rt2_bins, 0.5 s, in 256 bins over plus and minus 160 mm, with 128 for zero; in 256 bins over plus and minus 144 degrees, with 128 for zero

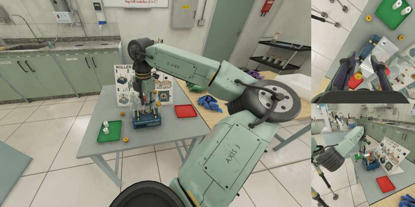R 628 -35 978, -1 0 -100, 81 58 0, 41. Base. Camera 239 -15 1311, 75 -13 -65, -18 -98 0

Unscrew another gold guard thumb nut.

0 150 78 125 128 128 82 167 128 128 128
